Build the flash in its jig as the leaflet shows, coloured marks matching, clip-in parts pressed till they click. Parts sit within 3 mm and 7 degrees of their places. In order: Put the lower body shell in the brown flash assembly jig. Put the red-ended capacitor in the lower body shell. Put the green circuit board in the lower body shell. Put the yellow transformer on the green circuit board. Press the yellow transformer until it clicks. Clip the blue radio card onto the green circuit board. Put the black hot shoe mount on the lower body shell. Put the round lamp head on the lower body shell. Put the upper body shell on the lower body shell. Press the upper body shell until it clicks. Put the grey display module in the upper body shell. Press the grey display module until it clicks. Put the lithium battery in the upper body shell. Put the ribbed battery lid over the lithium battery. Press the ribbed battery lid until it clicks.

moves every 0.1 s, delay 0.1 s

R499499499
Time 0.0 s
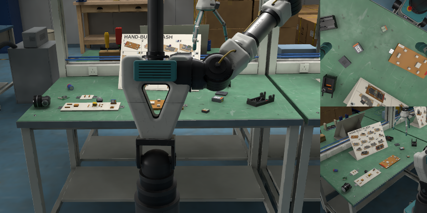C521 R551576652500600500400500507175t500404700i583548700m417548700e615525594

R504502499500497500500t500506500i495497500m505497500
R512507498500493500500t500512500i490494500m510494500
R526516497500484500500t500512500i490494500m510494500
R540524496500473500500t500511500i491495500m509495500
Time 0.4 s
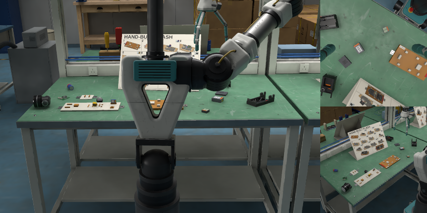C521 R554578652500600500400500500157t500416700i573542700m427542700e618528593

R550530495500463500500t500511500i490495500m510495500
R555534494500455500500t500511500i491495500m509495500e533541477
R555534494500449500500t500511500i491495500m509495500e530540475
R553533494500446499500t500511500i491494500m509494500e527539475
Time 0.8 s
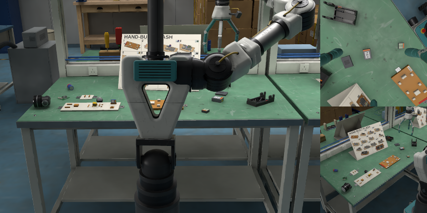C521 R572589651499600500411499455130t500430700i562536700m438536700e629541586

R551531495501444499500t500511500i491494500m509494500e523537476
R550531495501444499500t500511500i490494500m510494500e520534475
R550531495501444499500t500504500i490495500m510495500
R551531495500444499500t500514499i482490499m518490499
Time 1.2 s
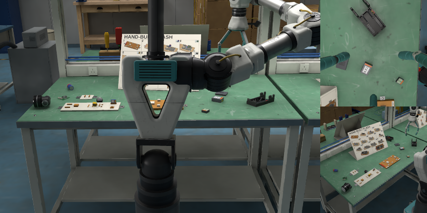C521 R589600650499600500456500410102t500443700i549528700m451528700e636552578

R551532495500444499500t500502500i499500500m501500500
R552534495500445500500t500509499i492495499m508495499
R548537495501449500500t500497500i506503500m494503500
R544540496501454500500t500498500
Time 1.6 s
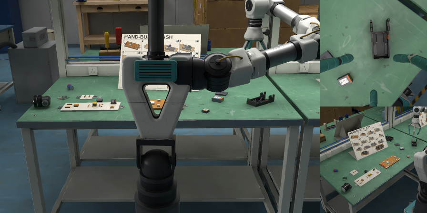C521 R607612650499600500516500401083t500451699i541523699m459524699e641563571

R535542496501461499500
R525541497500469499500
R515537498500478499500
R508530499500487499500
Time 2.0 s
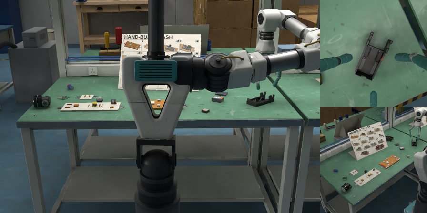C521 R617626650499600500553500415094t500447699i546526699m454527699e643569566

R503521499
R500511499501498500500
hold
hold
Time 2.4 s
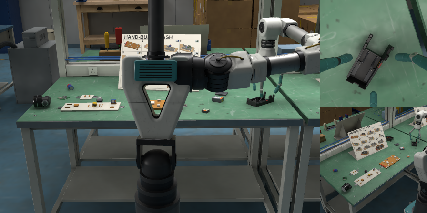C521 R618632650500600500558500418094t500447699i546526699m454527699e643571565

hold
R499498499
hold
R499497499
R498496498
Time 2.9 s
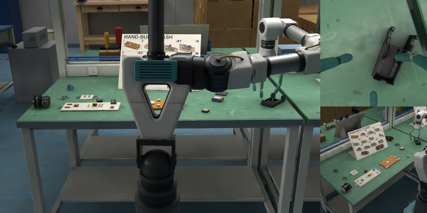C521 R618631650499600500557501418094t500447699i546526699m454527699e643571564

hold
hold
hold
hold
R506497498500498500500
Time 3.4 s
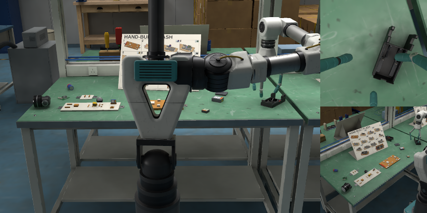C521 R618631649499600500557501418094t500447699i546526699m454527699e643571564

R515495496500496499500
R528493493500491499500
R535495491500488499500
R532506492500487500500
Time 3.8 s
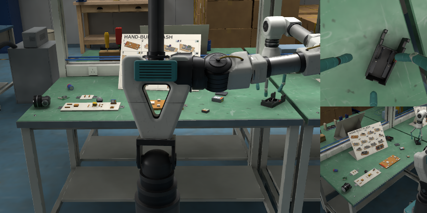C521 R626630648500600500564500423094t500447699i546526699m454527699e643573562

R524518493500488500500
R513526496
R505527498500496499500
R500522499
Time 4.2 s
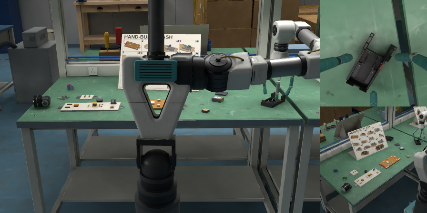C521 R632637647500600500572500430094t500447699i546527699m454527699e644575559

R499517499
R499509499
hold
hold
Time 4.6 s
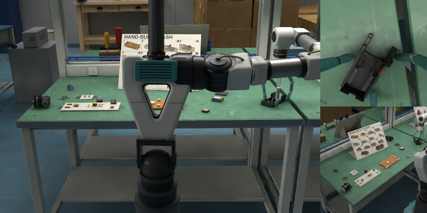C521 R632642647500600500572500430094t500447699i546527699m454527699e644576558

hold
Rt500503500i497499500m503499500
Rt500509500i493496500m507496500
Rt500512500i489494500m511494500
Rt500511500i490494500m510494500
Rt500503500i496497500m504497500
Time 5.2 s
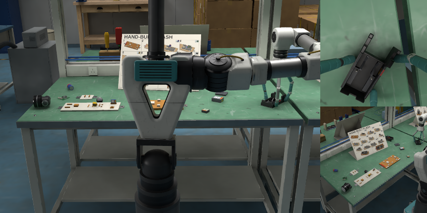C521 R632642647500600500572500430076t500455700i538523700m462523700e644576558

Rt500508499i493494499m507494499
R499497499t500512498i490491498m510491498
R499487499
R497474499500499500500t500516497i491490498m509490498e500493503
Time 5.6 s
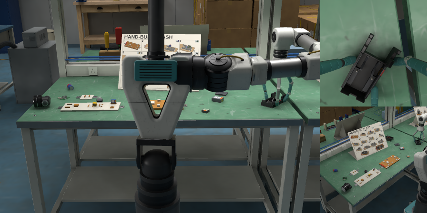C521 R632641647500600500572500430068t500456699i532522699m468522699e644576558

R491454500500492500500t500514498i495490499m505490499e500488507
R480440501500485500500i496489499m503489499
R460441502500476500500i498489499m502488499
R441453504500471500500
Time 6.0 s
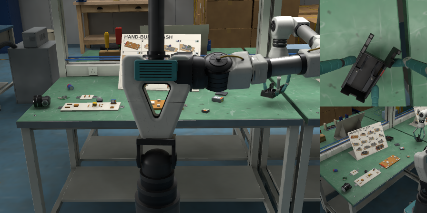C521 R627625647500600501581500441067t500456699i531521699m469521699e643572561

R426472504499466500500i499489499m502489499
R418486504499462500500
R416494505499459500500
R416497505500457501500i500489499m500489499
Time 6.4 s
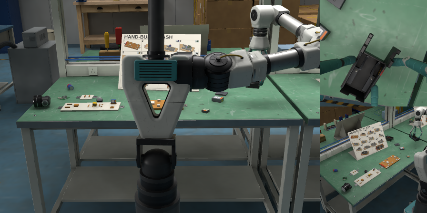C521 R602618648501600500598499479067t500455699i531520699m469520699e641566571

R416498504500456501500
R417499504500455501500
R417499504500455501500
R417499505500455501500
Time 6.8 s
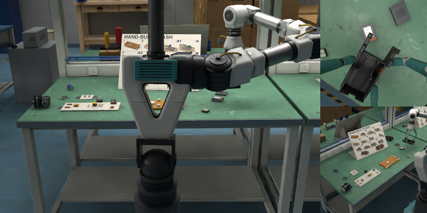C521 R575618648501600500596499530068t500454699i531520699m468520699e635561587

R418498504500455501500
R417498504500455501500
R417498504500456501500
R416499505500457501500
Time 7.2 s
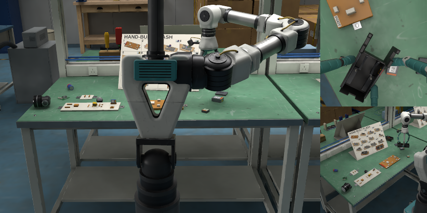C521 R544617649501600500563499577068t500454699i531520699m468520699e623556606

R416499505500459501500
R416500504500461501500
R419505504500465501500e442456535
R426513503500470501500e443459529
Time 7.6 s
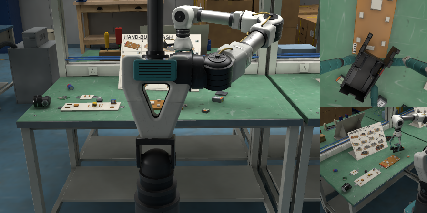C521 R519618649500600499528500596068t500454699i531520699m468520699e604552625

R442522503501477501500
R459531502501482501500
R477533503500489502500
R488528500501493501500
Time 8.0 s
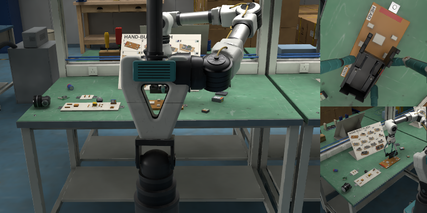C521 R503627650500600500505500600068t500454699i531520699m468520699e590547631

R495518498
hold
hold
hold
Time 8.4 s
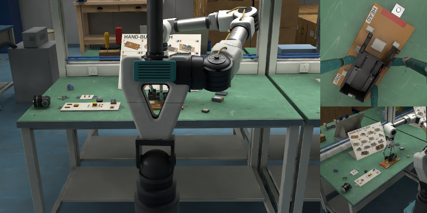C521 R502632650499600500502500600068t500454699i531520699m468520699e589549633

hold
hold
hold
R498499500
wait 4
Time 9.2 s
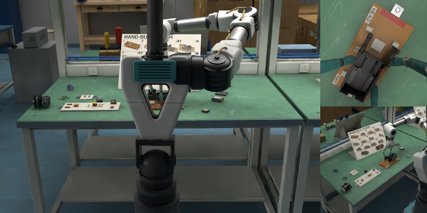C521 R502632650499600501502499600068t500454699i531520699m468520699e589549633

R499504499
R500508498
R500512498
R500512499
R499511499
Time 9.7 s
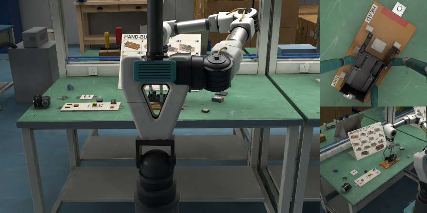C521 R502635650499600501502499600068t500454699i531520699m468520699e589551633

R499509499
R499507499
R499505499
hold
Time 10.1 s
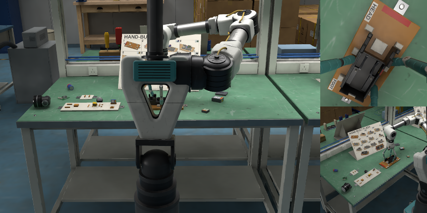C521 R502638650499600501502499600068t500454699i531520699m468520699e589553634

R499501499
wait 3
Rt500512498i499494499m501493499
Rt500504500i500497500m500497500
Rt500499500i501500500m499500500
Rt500499500i502500500m498501500
Rt500499500i502501500
Rt500498500i503501500m497501500
Rt500495500i507503500m493503500
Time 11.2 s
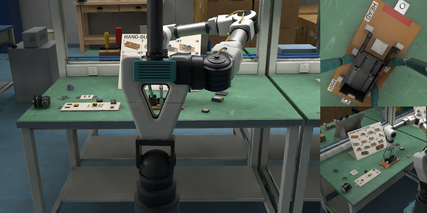C521 R502639650499600500502500600072t500451699i533521699m467521699e589553634

Rt500491500i512506500m488505500
Rt500495500
Rt500499500i506502500
R499497499t500503500i502500501m493502501e499497499
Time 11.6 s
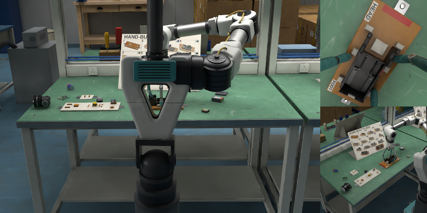C521 R502639650499600501502499600091t500444699i545527699m459525699e589553634

R500488499m493502501
R500476499m492503501
R500461500m493502501
R499452500m499500500
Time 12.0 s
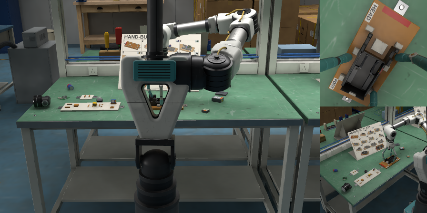C521 R502633650499600501502499600095t500447699i545526700m451528700e589549633

R498452499m502499500e500479491
R498458499499500499500
R499472499m502499500
hold
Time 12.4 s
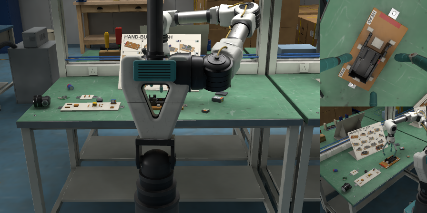C521 R502620650500600500502500600094t500447699i545526700m453527700e589543630

hold
hold
hold
hold
B502506500
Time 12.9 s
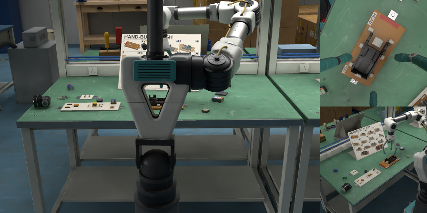C521 R502618650500600500502500600094t500447699i545526700m454526700e589542630

B504516500
B507528500
B510540500
B513550500
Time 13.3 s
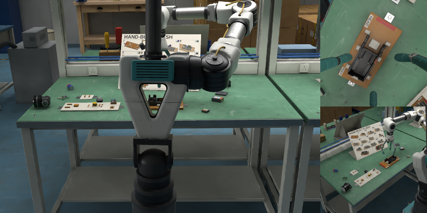C521 R496618652500600500502500600094t500447699i545526700m454526700e578542634

B515557500
B517562500
B518565500
B518567500
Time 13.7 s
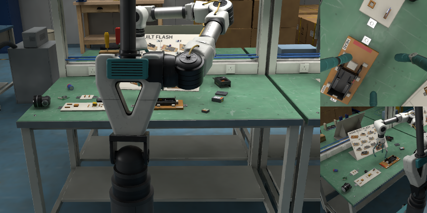C521 R471618660500600500502500600094t500447699i545526700m454526700e553542643

B517566500
B517563500
B516558500
B514551500
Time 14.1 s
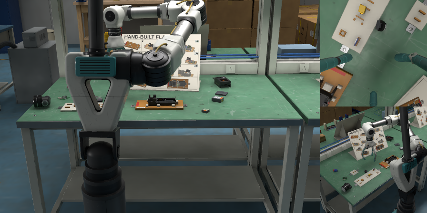C521 R442618671500600500502500600094t500447699i545526700m454526700e529542651

B511543500
B508532500
B506521500
hold
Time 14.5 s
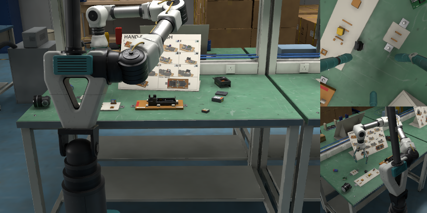C521 R429618675501600500502500600094t500447699i545526700m454526700e516542655

hold
R503499498
hold
hold
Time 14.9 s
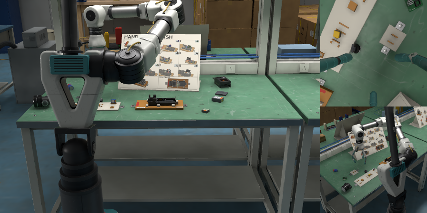C521 R429618675500600500502500600094t500447699i545526700m454526700e516542655

hold
hold
hold
hold
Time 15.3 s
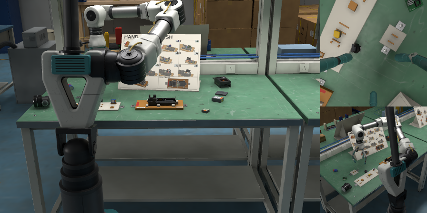C521 R428618675500600500502500600094t500447699i545526700m454526700e515542656

hold
R491499507500503500500t500506500i496497500m505498500
R481499516500507500500t500511500i491494500m510495500
R466499531500516500500t500512500i490494500m510494500
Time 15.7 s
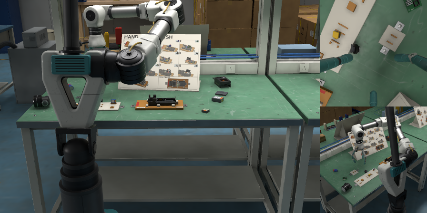C521 R427618677500600500505500600083t500453699i541524700m458524700e513542657

R455499543500524500500t500512500i489494500m510494500
R446499552501533500500t500512500i490494500m511494500e439499523
R442499556501539500500t500504500i495497499m506497499e432499521
R441499557501542500500t500501500i498499500m501499500e429501517
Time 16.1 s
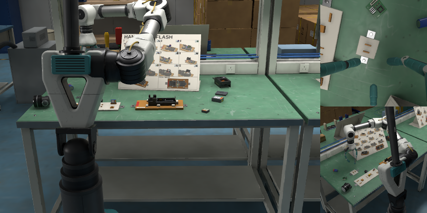C521 R408618695500600499543501590055t500466699i529516699m471517699e493542663

R442501557502543500500t500501500i498499500m501499500
R445507554502541500500t500506499i493496499m507496499
R449516548502536500500t500502500i498499500m502499500
R461527537502529500500t500503499i497498499m503498499
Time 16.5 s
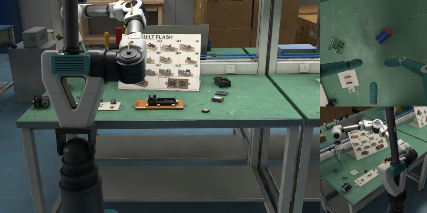C521 R391620710501600499575500566046t500470699i525514699m475514699e468545667

R472534526502522501500t500499501i503502501m498501501
R485534514502514501500
R492529507502508501500
R497519502
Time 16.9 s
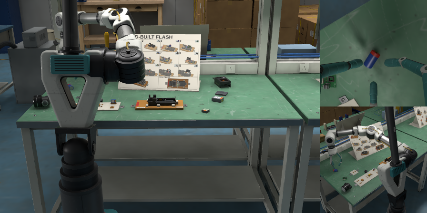C521 R383631717500600500587500549050t500469700i527516700m473515700e459553668

R498509500501501500500
hold
hold
R500499499
hold
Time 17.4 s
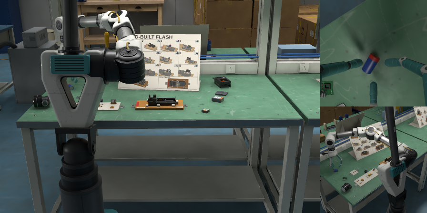C521 R383633717500600500587500549050t500469700i527516700m473515700e459554668

R500502499
R499508498
R499515498499501500500
R498519498
R499519499
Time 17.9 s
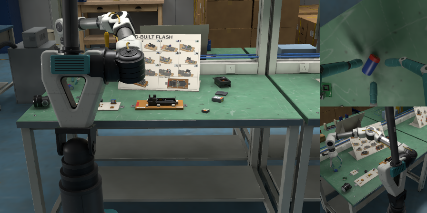C521 R383638717500600499588500548050t500469700i527516700m473515700e459557669

R499516499
R499511499
hold
hold
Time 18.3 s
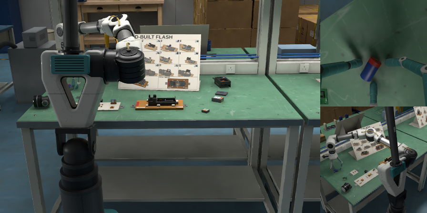C521 R383642717500600499588500548050t500469700i527516700m473515700e459559670

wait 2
Rt500506500i494497500m506497500
Rt500512500i490494500m510494500
Rt500513500i489493500m511494500
Rt500503499i496497499m504498499
